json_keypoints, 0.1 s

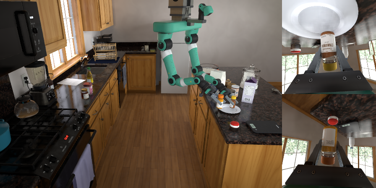R 545 -201 194, 85 0 -53, 0 100 0, 43. L 525 108 76, 83 -18 -53, 22 98 0, 42. Base. Camera 1124 -1606 867, -65 65 -39, 71 70 -2
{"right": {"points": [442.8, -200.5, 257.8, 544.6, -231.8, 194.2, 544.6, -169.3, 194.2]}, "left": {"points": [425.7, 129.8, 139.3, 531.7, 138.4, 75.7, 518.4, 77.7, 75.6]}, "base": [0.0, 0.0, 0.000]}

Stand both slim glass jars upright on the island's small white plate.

{"right": {"points": [442.9, -200.5, 258.2, 544.7, -226.9, 194.6, 544.7, -174.3, 194.6]}, "left": {"points": [425.6, 129.7, 138.9, 530.6, 133.5, 75.2, 519.4, 82.5, 75.2]}}
